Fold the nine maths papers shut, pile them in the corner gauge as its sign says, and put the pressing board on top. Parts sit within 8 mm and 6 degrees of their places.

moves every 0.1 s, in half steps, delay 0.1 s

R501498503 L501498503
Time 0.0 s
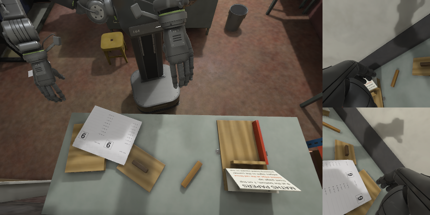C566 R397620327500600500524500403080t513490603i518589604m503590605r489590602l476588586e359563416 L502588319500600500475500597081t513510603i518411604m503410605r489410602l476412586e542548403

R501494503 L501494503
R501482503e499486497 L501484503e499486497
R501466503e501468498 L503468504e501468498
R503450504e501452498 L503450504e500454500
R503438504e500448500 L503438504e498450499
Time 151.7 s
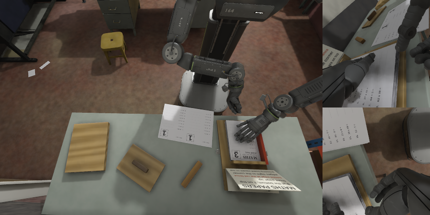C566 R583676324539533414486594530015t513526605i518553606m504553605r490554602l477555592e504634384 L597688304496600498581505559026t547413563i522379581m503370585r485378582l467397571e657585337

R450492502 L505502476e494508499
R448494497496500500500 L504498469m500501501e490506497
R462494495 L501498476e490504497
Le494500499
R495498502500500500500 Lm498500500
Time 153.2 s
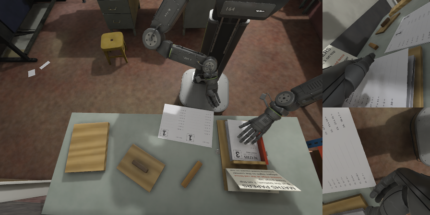C566 R553676335531517407496598517014t513526605i518553606m504553605r490554602l477555592e478629408 L591679303483597485573523564025t547413563i522379581m503373588r485378582l467397571e661585338

R378510545487510494500 L430506597491500514500e493556505
R377508538491508496500 L429510599489500513500e499580515
R376508531 L429512601489500514500e499596524
R383508525 L429516599488500516500e490604529
R393510519 L428522596487500518500e482612538
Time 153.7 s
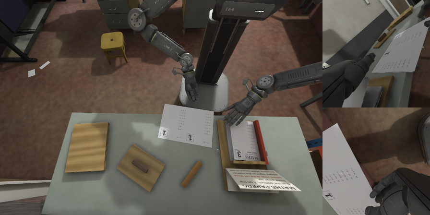C566 R526678343526509404501600509014t513526605i518553606m504553605r490554602l477555592e464615424 L575681324474594477570535562025t547413563i522379581m504373588r485378582l467397571e660601341

R410508512 L428528594484500519500e467610540
R428506507 L428536592481500522500
R449506504 L429546586479500525500
R466504501 L431558578475500528500
R484500501 L439568557474500530500
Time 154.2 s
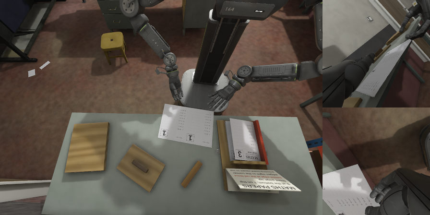C566 R509680345526509404501600509014t513526605i518553606m504553605r490554602l477555592e460607429 L559689343460585465563553556025t547413563i522379581m504373588r485378582l467397571e649625351

L448576537473502532500e436592580
L464582518475502528500
L479584506481502522500
R502500501 L490574497485500517500e451552569
L496558494490500511500e461540561
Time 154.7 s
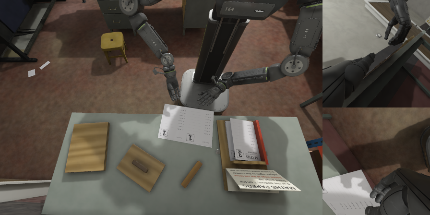C566 R507680345526509404501600509014t513526605i518553606m504553605r490554602l477555592e460607429 L549705349444567451550574544025t547413563i522379581m504373588r485378582l467397571e636642368

L502538496495500506500e477526542
hold
hold
hold
hold
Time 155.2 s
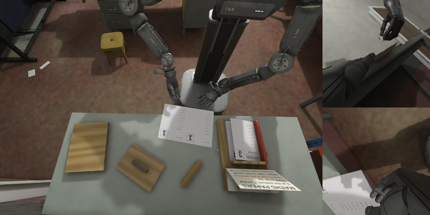C566 R507680345526509404501600509014t513526605i518553606m504553605r490554602l477555592e460607429 L549711348441563449547578542025t547413563i522379581m504372588r485378582l467397571e633645373

L501498489
R502498501 L499498479
L497498479
R501498498 L498498486
L499496493
L500492496
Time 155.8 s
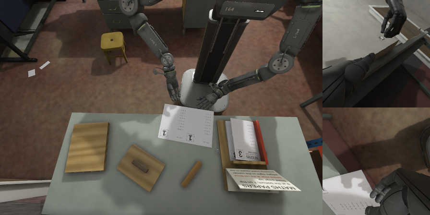C566 R507680345526509404501600509014t513526605i518553606m504553605r490554602l477555592e460607429 L548711345441563449547577542025t547413563i522379581m504372588r485378582l467397571e632644372

R503498499 L501486498
L503482499
R503500499 L503476499
L501470498m500498498
R501498498 L499462497m500498497
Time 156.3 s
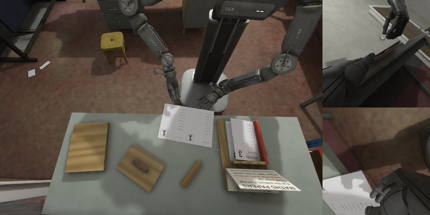C566 R507680344526509404501600509014t513526605i518553606m504553605r490554602l477555592e460607429 L548708344442563449548577542025t547413563i522379581m504372587r485378582l467397571e635643370

R501498498 L500458496
R501498489 L500460496m500498497
R499498479 L500468496m500498498e513486482
R495498464 L502480496m500498497
R492498452 L501488498
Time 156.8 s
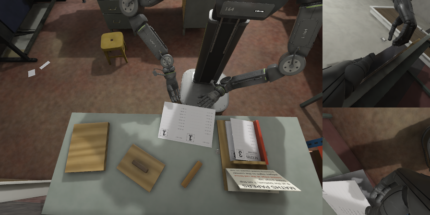C566 R507680342526509404501600509014t513526605i518553606m504553605r490554602l477555592e461608427 L548700343442563449548577542025t547413563i522379581m504371586r485378582l467397571e640640366

R492498456
R495498469 Lm500501500
Lm500501501
hold
hold
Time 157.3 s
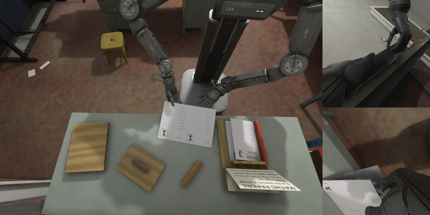C566 R505680334526509404501600509014t513526605i518553606m504553605r490554602l477555592e461609423 L548699343441563449547578542025t547413563i522379581m504371586r485378582l467397571e640640365

R502498501t500503500i500496500m500497500r500498500l500496500
Rt500506500i500494500m500495500r500496500l500494500 L502498501
Ri500494500m500495500l500494500
Rt500505500i500494500m500495500r500496500l500494500
Rt500505500i500494500m500495500r500496500l500494500
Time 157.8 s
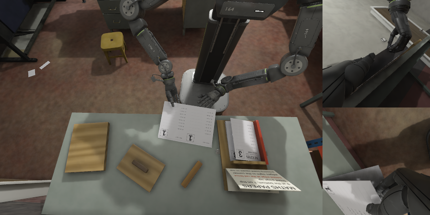C566 R505680334526509404501600509003t513531605i518546606m504548605r490550602l476548592e461609423 L548699343441563449547578542025t547413563i522379581m504372586r485378582l467397571e640640365

Rt500505500m500495500r500496500
Rt500503499m500499500r500493500l501495500
R502496501t501508497i499495498m500499499r500492500
R502492501t501513494i499494497m500499498 L502500501
R501484503495500502500r500499499 L502504501
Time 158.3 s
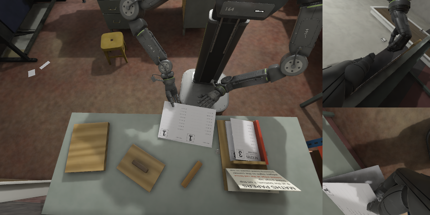C566 R505679334526509404501600509000t513533605i517542605m504544605r490541603l477541592e461609423 L548699343441563449547578542025t547413563i522379581m504372586r485378582l467397571e640640365

R501472503492500503500m500499499r500498499 L503508504
R502456505488500505500i500496498 L505518513
R505442509486500506500r500499499 L505530522
R505442512488500507500r501498499 L505540522
R505450509489500508500 L506546516
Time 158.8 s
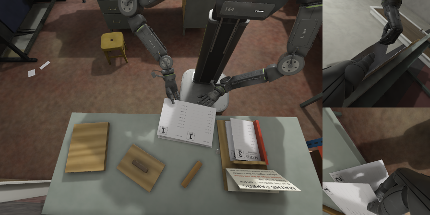C566 R506670335525502403497600502000t512533604i517542605m504543604r489542602l477541592e459605426 L548704345441563449547578542025t547413563i522379581m504372586r485378582l467397571e638642369

R504466506 L503544508
R503478504 L503538504
R502488501497498501500 L500524500
hold
L502502501
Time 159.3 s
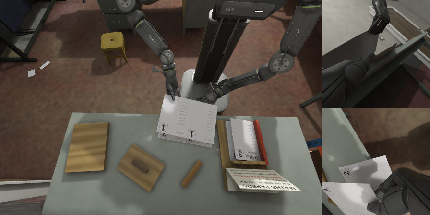C566 R506665336526500403495600499000t512533604i517542605m504543604r490542602l477541592e458603427 L548712346441563449547578542025t547413563i522379581m504372586r485378582l467397571e633645373

hold
hold
R480498499500508500500
R453496497500518500500
R421496493500528500500
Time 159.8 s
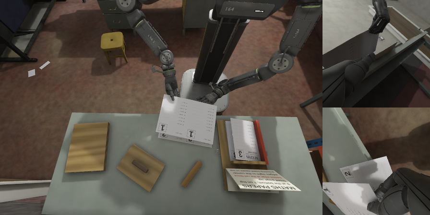C566 R502665336522500402495600499000t512533604i517542605m504543604r490542602l477541592e458602428 L548712346441563449547578542025t547413563i522379581m504372586r485378582l467397571e633645373

R403496488498534499500
R391494487498540499500
R386496487499542497500
R384496486499542497500
R384496486500542500500
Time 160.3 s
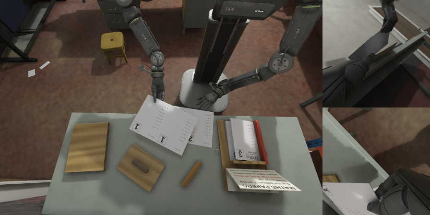C566 R478665332494500400496600500000t512533604i517542605m504543604r490542602l477541592e457599429 L548712346441563449547578542025t547413563i522379581m504372586r485378582l467397571e633645373

R384496486500542500500
R384498486500542500500
R386500487498544499500
R389502486498544499500
R391504487498544499500t502512496i500497499
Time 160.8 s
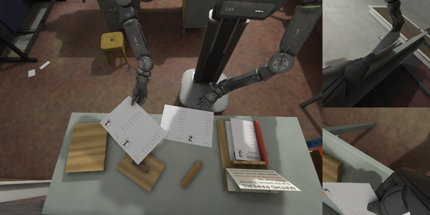C566 R451665329463499407497600500000t512533604i517542605m504543604r490542602l477541592e457599427 L548712346441563449547578542025t547413563i522379581m504372586r485378582l467397571e633645373

R392508485500544500500
R390510484501542498500
R390518484501540498500
R405528485502530496500
R425538486505518494500
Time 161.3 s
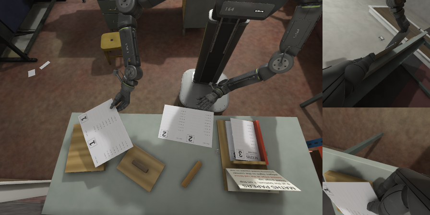C566 R426669326437500422498600501000t513533604i518543606m504543604r490541602l477541592e460605420 L548712346441563449547577542025t547413563i522379581m504372586r485378582l467397571e633645373

R454544489509508491500
R475544492512504488500t501509497i500497499r500499499
R491534496518502482500t500503499i500499500r500499500
R498522499525502476500t500499500i500501500m500501500r500501500l500501500
R502514501527500473500t500499500i500501500m500502500r500502500l500502500
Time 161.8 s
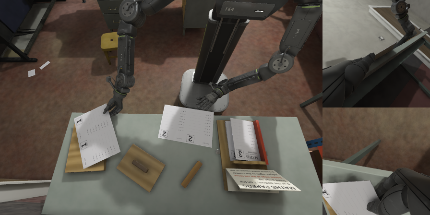C566 R419678324435515426509599512000t513532605i518543606m504543604r490542602l477541592e462608413 L548712346441563449547578542025t547413563i522379581m504372586r485378582l467397571e633645373

R502512501529500472500t500498500i500502501m500503500r500503500l500503500
R503512499528500474500t500498500i500505501m500503500r500503500l500503500
R503514499527500476500t500495500i500507500m500506501r500507500l500507500
R503510499525500476500t500495500i500512501m500506501r500507500l500509500
R504508500521500479500t500497500i500507500r500507500
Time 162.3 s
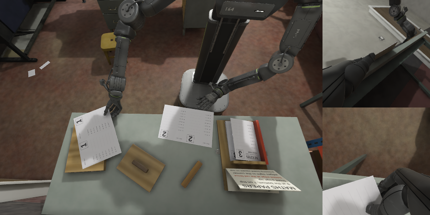C566 R419682324440542432527591532010t513527605i518550606m504550605r490549602l477549592e463606405 L548712346441563449547578542025t547413563i522379581m504372586r485378582l467397571e633645373

R512502503515500487500i500504499m500503500l500505500
R521500508i500500499l500504500
R535498515m500501500
R548494521
R558482526494500504500
